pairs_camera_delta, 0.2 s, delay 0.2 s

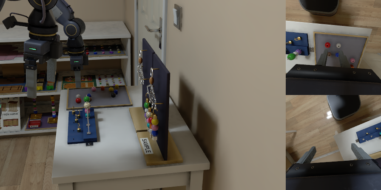R -253 -27 915, -12 92 38, 14 -36 92, 110. L -260 -49 1467, -1 92 38, -16 -38 91, 33. Base. Camera 594, 0 -92 -38

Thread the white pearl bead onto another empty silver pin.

R: position x=+0 y=+0 z=+0 | L: position x=-8 y=+22 z=+33 rotation rx=+0.1 ry=+0.0 rz=+0.1 | base forward=+0 left=+0 turn_left=+0.0
